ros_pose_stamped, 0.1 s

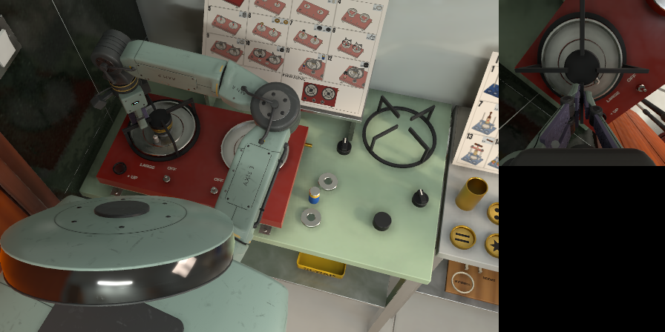R 555 348 899, 0 0 -100, -60 -80 0, 6. Base. Camera 32 -237 1918, 43 24 -87, 41 -91 -5
pose: {position: {x: 0.5552, y: 0.3479, z: 0.8993}, orientation: {x: 0.948, y: -0.319, z: 0.001, w: 0.001}}
gripper: {position: 0.0057}
base: {forward: 0.0000, left: 0.0000, turn_left: 0.000}

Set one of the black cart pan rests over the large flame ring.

pose: {position: {x: 0.5550, y: 0.3477, z: 0.8993}, orientation: {x: 0.948, y: -0.319, z: 0.001, w: 0.001}}
gripper: {position: 0.0207}
base: {forward: -0.0001, left: -0.0002, turn_left: 0.000}
